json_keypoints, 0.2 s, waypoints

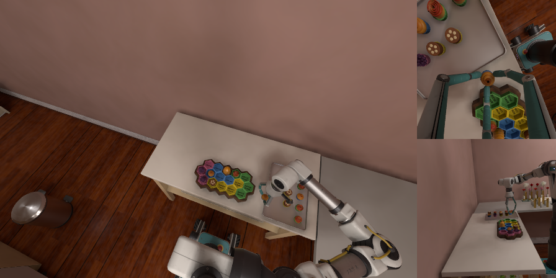R 394 -187 84, 0 0 -100, -50 87 0, 33, tips 0 -20 199, 20 12 200, -21 13 199. Base. Camera 61 14 1087, 48 19 -85, 35 -94 -1
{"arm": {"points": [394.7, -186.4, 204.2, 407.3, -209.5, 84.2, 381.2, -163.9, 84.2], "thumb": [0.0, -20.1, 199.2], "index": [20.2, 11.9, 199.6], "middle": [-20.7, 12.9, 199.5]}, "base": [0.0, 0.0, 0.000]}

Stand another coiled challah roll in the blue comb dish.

{"arm": {"points": [411.9, -124.9, 221.1, 420.9, -141.2, 101.1, 402.2, -108.6, 101.1], "thumb": [0.0, -16.1, 198.4], "index": [15.2, 8.1, 198.1], "middle": [-16.8, 8.9, 197.5]}, "base": [0.0, 0.1, 0.000]}
